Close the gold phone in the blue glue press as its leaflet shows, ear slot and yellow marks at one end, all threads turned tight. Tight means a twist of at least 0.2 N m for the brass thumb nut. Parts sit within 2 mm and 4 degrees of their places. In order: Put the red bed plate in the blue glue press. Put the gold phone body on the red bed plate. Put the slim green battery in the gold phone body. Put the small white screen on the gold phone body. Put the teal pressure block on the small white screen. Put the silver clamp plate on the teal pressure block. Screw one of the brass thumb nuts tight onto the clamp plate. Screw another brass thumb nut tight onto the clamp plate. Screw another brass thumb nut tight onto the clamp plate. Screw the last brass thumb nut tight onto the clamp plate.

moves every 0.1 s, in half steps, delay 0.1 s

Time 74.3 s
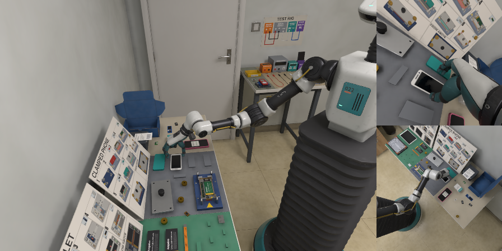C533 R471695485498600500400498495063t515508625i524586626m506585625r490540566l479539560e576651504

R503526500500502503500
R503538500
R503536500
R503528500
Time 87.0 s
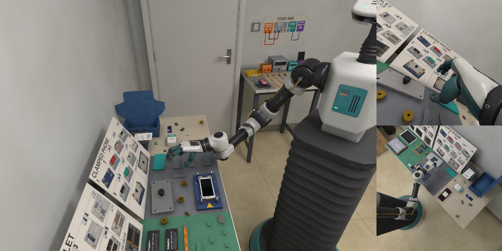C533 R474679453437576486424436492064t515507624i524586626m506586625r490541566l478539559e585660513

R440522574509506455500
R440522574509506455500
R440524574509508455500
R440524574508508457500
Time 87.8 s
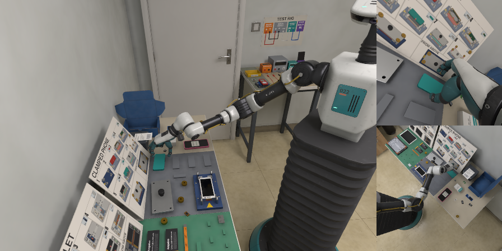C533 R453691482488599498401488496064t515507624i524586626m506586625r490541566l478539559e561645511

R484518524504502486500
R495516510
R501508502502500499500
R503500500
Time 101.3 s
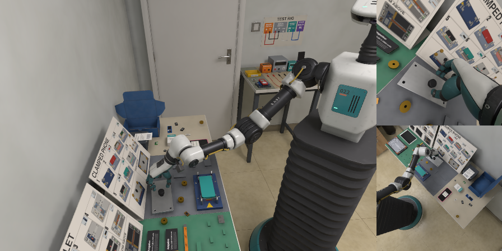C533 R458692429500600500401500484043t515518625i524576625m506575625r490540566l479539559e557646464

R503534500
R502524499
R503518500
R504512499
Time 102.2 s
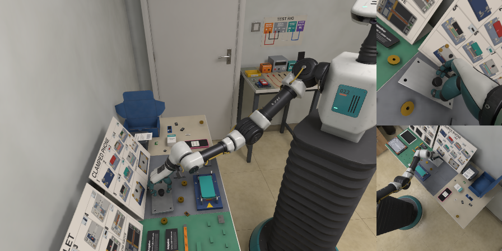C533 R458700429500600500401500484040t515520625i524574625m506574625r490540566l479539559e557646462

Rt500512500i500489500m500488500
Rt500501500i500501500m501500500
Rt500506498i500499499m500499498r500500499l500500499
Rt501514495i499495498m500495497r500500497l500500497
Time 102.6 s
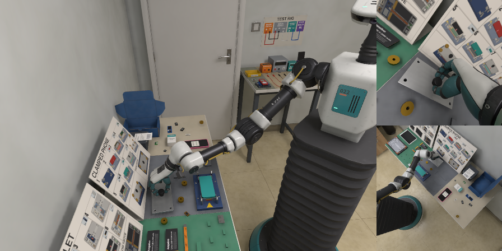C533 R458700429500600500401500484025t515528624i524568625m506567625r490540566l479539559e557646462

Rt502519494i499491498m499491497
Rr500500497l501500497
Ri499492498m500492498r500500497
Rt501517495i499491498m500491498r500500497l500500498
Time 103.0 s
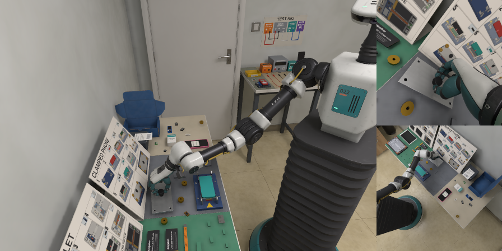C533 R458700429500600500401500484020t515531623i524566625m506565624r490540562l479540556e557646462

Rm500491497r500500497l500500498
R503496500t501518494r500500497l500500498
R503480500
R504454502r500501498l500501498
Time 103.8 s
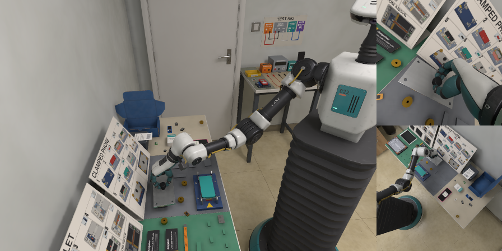C533 R465686430500600500401500485020t515531623i524565625m506565625r490541557l478541551e561651469

R622482514500506500500
R631496515499506498500r500502499
R629498516499506498500
R625498515502506499500
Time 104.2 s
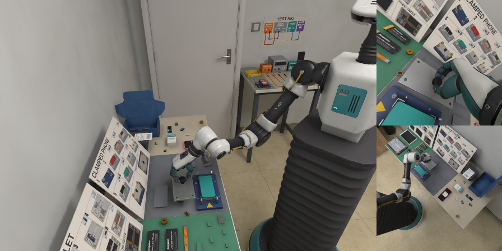C533 R489684433499600499401499489020t515531623i524565625m506565625r490543556l478542551e576663479

R614498514502504499500
R596498511500504497500
R569500507
R542506504
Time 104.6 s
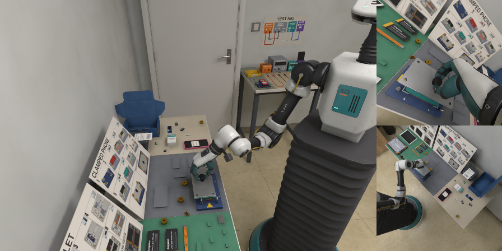C533 R507685435500600500400500491020t515531623i524565625m506565625r490543556l478542551e590669483

R520510502
hold
hold
hold
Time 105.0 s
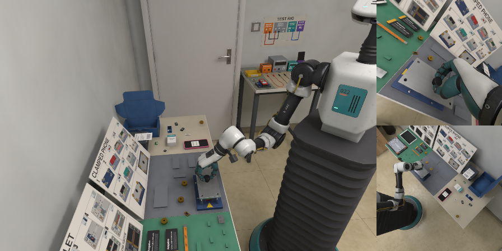C533 R510687436500600500400500491020t515531623i524565625m506565625r490543556l478542551e593669483

hold
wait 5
R502496499
hold
hold
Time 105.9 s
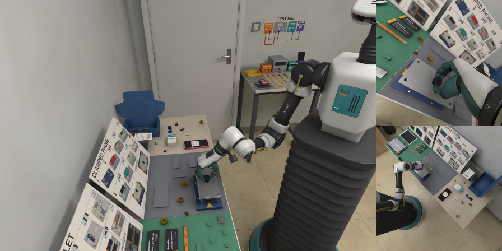C533 R510687435500600500400500491020t515531623i524565625m506565625r490543556l478542551e593669483

hold
R503502497500502503500
R502510496498502504500
R503514497
R502512499
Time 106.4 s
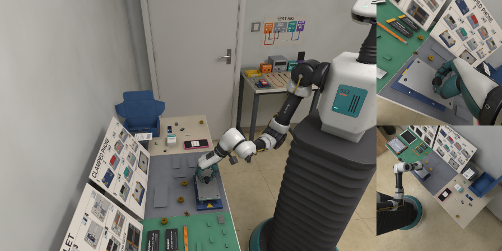C533 R510689435499600499400499492020t515531623i524565625m506565625r490543556l478542551e594670483

R502512499
R502512499
hold
hold
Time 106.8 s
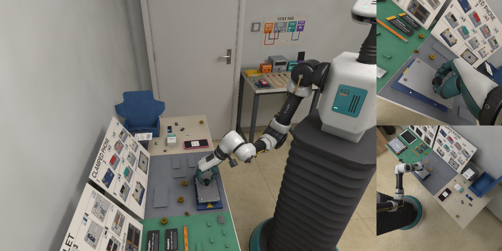C533 R509692435499600499400499492020t515530623i524565625m506565625r490543556l478542551e595670483

R503496500
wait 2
R503498500t501509498i499495499m500495498
Rt500501500i500499500m500499500
Rt500498500i500502500m500502500
Rt500496500i500504500m500504500
Rt500491500i500508500m500508500r500499502l500499501
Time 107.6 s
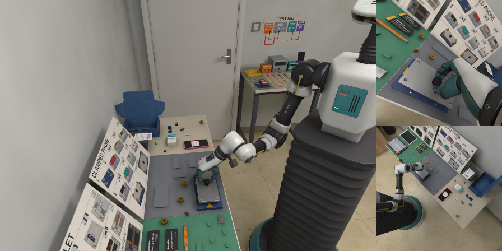C533 R509692435499600499400499492025t515528624i524568625m506567625r490543556l478542551e595670484

Ri500508500m500507500r500497503l501497503
Ri500504500r500498506l501498505
Rr500499504
R502488499l500500502
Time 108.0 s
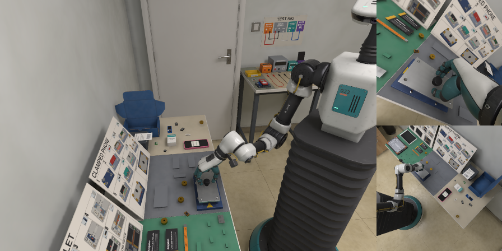C533 R510692435499600499400499492039t515520624i524575625m506574625r490540561l479539556e595670484

R502470499r500500502l500500502
R500456497
R500452497502500499500r500500502l500500502
R503458497r500500502
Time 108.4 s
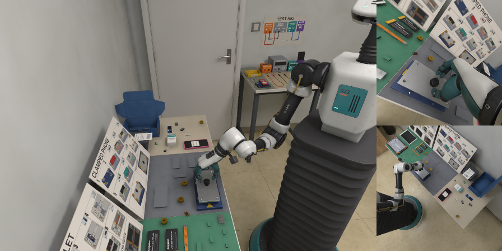C533 R509686435499600499400499492040t515520624i524575625m506574625r490540563l478539558e593669482

R502468499r500500502l501500502
R502482499r500500502
R502490499
hold
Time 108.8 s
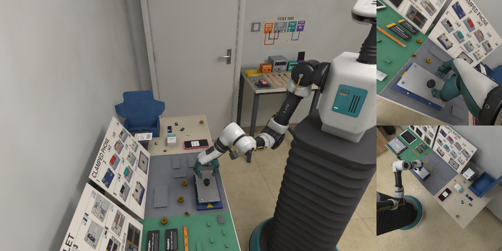C533 R509682435499600500400499492040t515520624i524575625m506574625r490540566l479539559e591669482

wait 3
Rt500498501i500501501m500499500
Rt500492502i498509502m500491496
R502496499t499481501i495520501m499476479
Rt500475499i495525498m500471460
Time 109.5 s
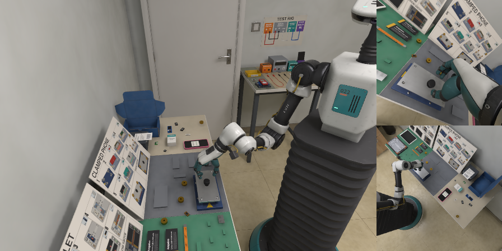C533 R510682435499600500400499492048t515511626i522586627m505561617r490540566l479539560e591669481

Rt500477497i494520496m501482461
Ri495511497m501495478
Ri497504499m500498492
Rm500500495
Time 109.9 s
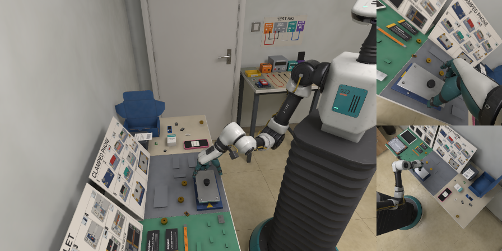C533 R510682435499600500400499492071t515489623i516606624m506543579r490540566l479539560e591669481

hold
Rm500501497
R498492501500496500500t500515502i500489502
R494482502500490500500t500517499
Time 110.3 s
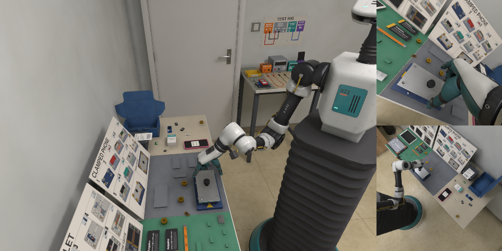C533 R509681435499600500400499492066t515491624i515602625m506544574r490540566l479539560e591669482

R481486508501476502500t500515496i500487499
R466504516501460502500t501510490i500489492
R453524522502446499500t501511485i500488486
R445534525499438498500t501512488i501489485
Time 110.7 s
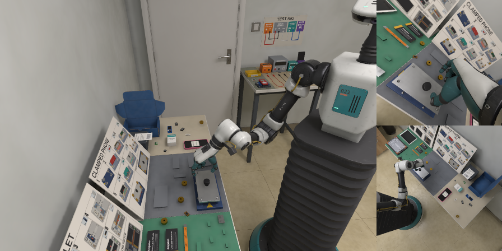C533 R503682438499600501405500468037t516512614i515583617m506544574r490540566l479539560e582665495

R443536525499434498500t500507492i501491490
R443536525500432500500i500497496
R443534525500432500500t500502499i500497499
R444534524498436501500t500503499i500497499r500500499
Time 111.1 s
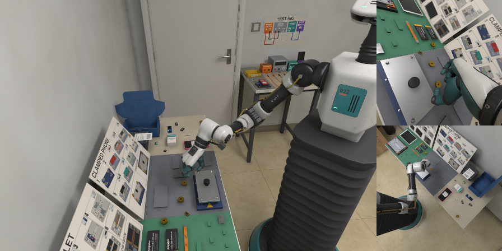C533 R492690443500600502429501430026t516519606i516575608m506544574r490540566l479539560e570654509

R451530520497446500500t500501500i500498500r500499500
R462526517498456501500t500503500i500496499m500500499r500500499l500500499
R473520512498468501500t500500501i500501501m501500500r500500501l499500500
R488518505498484501500m500500501l500500501
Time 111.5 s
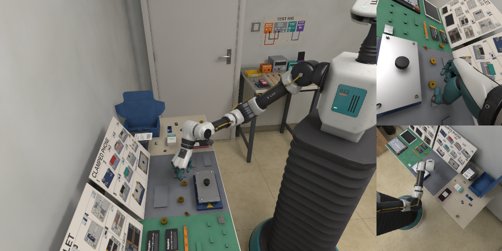C533 R483696447500600501454500411021t516522606i517571607m506544574r490540566l479539559e563648507

R498514501498494501500m500500501l500500501
hold
R503498500500500500500
hold
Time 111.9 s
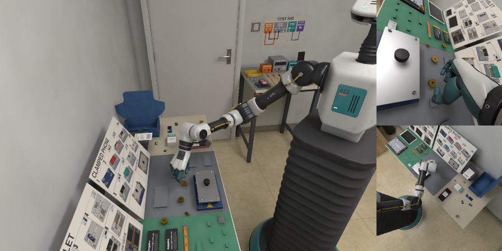C533 R483698447499600500457500410023t516521607i517574608m506544575r490540567l478539560e563649506

hold
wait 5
R502512499
R500528497500498500500
R502540496
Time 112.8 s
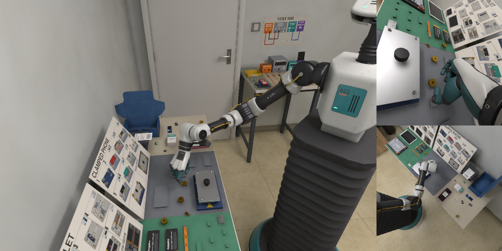C533 R483701447500600500457500410023t516521607i517574608m506544575r490540567l478539560e563649505

R502538499
R503532500
R503522500
R502512499
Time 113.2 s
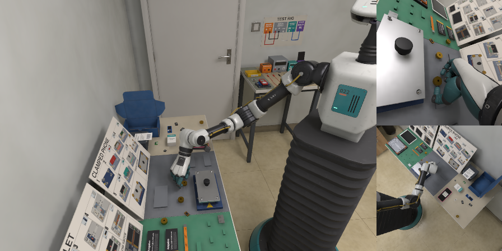C533 R482707447500600500457500410023t516521607i517574608m506544575r490540567l478539560e564651502

R502508499
R502504499
hold
R503496500
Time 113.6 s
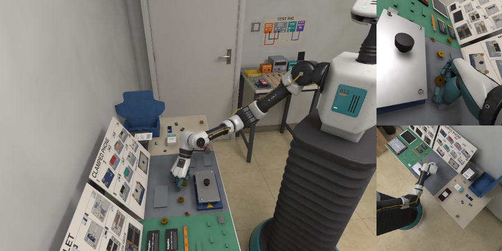C533 R482709447500600500457500410023t516521607i517574608m506544575r490540567l478539560e564652501

hold
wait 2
Rt501505500i501494500
Ri501489500
Ri501494500
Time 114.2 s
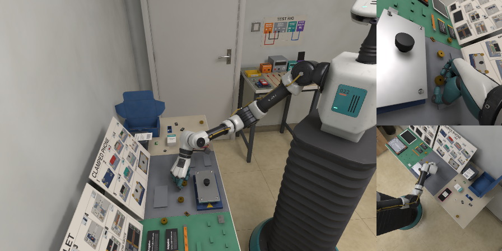C533 R483709447500600500457500410019t517523607i517570608m506544575r490540567l478539560e564652501

Ri500495500
Rt500500499i500499499
Rt500499499i501497498m500500499r500500499l500500499
Rt500501499i501495498m500500497r500500497l501500497
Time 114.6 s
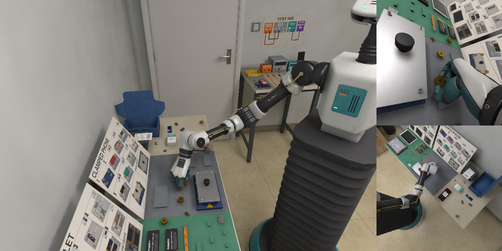C533 R482709447500600500457500410014t517525607i517565608m506544575r490540567l478539560e564652501

Rt500502499
Rt500503499m500500497r500500497l501501497
Rt500503499i500496499m500500497r500500497l501500497
Rm500500497r500500497l500500498
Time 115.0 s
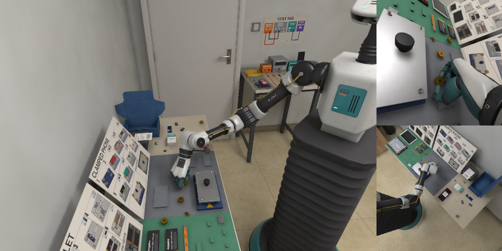C533 R482709447500600500457500410013t517526606i518563608m506544571r490540563l479539557e564652501

Rm500500497r500500497l500500498
Rt500502499i501495498m500500497l500501498
Rm500500497r500501498
R503482497i501494498m500500497r500501498l500501498
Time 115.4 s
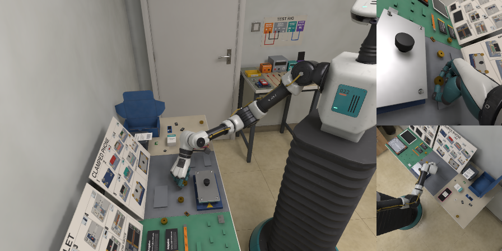C533 R482709447500600500457500410012t518527606i518564608m506544567r490540560l479540554e564652501

R505458496m500501498
R513434484500504500500t499503499m500501498r499501498l500501499
R526426462500506500500l500501499
R541438437500510500500
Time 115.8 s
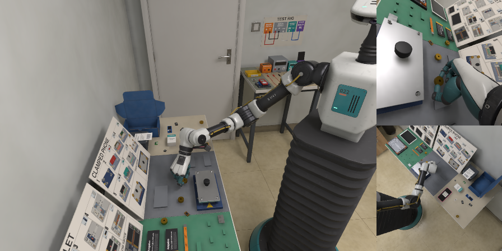C533 R484701445499600500456500410012t518527607i518564609m506545564r490541557l478541552e564651504

R554458412500514500500t499503498i501493497r500502499
R561478401500516500500
R559484403500514500500t500504497
R551488415500512500500i502492496m500500499
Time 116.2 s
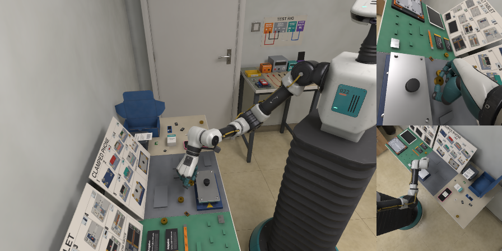C533 R494694428499600500448500415012t517527607i517564609m506545563r490543556l478542551e572659491

R541490431500510500500
R531496450500508500500
R519504470
R511508488
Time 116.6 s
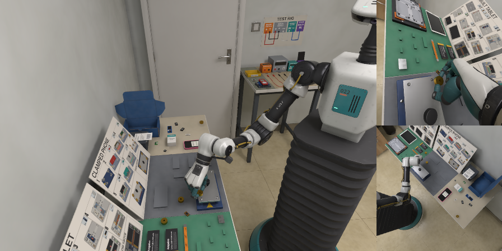C533 R500693417500600500443500418012t518527607i518564609m506545562r490543556l478542551e577663481

R505504496
hold
hold
hold
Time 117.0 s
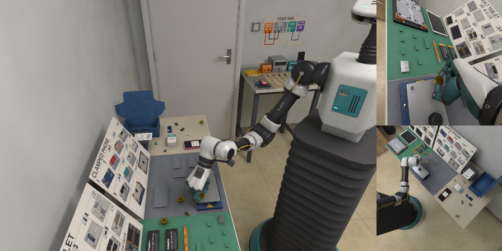C533 R501695415500600500442500418012t518528607i518564609m506545562r490543556l478542551e578664480

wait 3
R501500502500502500500
R500502503
R501504504
R501504502
R503504500
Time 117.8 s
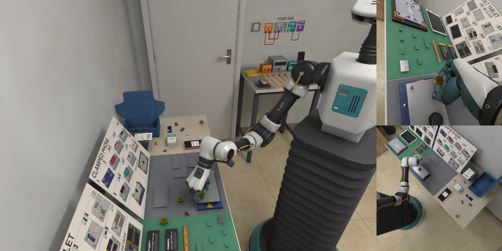C533 R501695415500600500442500419012t518528607i518564609m506545562r490543556l478542551e578664480

R503504497
Rt499502498i501493496
R503500500i501492496
Rt499503498
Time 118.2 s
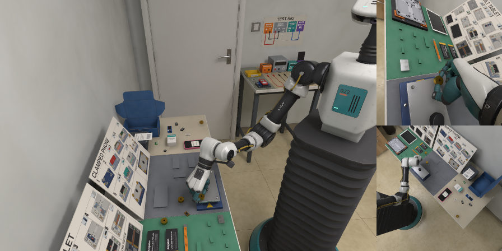C533 R501697415500600500442500419012t518527606i518564608m506545562r490543556l478542551e579664480

hold
hold
R503498500500516500500
R503496500500532500500
R504496502501542502500
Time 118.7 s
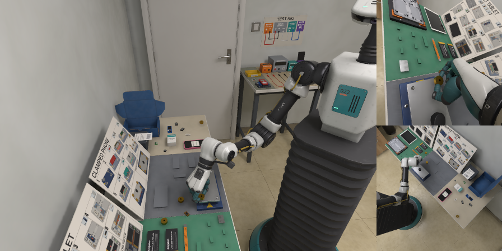C533 R501696415500600500437500422012t518528607i518564608m506545562r490543556l478542551e579664480

R503496500501542502500
R503496500501540502500
R503496500500538500500t499502499i501494497
R506496500500526500500t500501499i500498499
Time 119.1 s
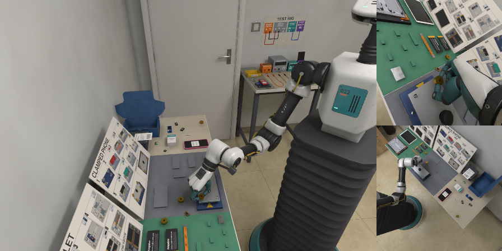C533 R501696416500600500416500445012t517528607i518564608m506545562r490543556l478542551e585667474

R509498498502510499500t500499500i500501500
R521498498502490499500t500496500i500503500
R528496500500476500500
R507496523500470500500t500499500
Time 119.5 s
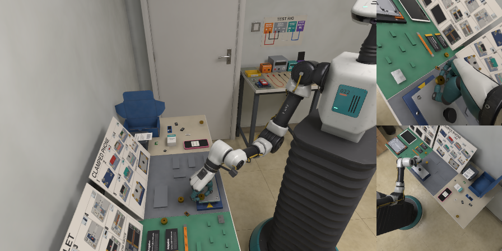C533 R503697415500600501416500446017t517525607i518569609m506545562r490543556l478542551e587667473

R478498542500468500500
R463498518500468500500i500494498
R474498475499470498500i500494498
R509494443499468498500i500500499m500499503r500499502l500499501
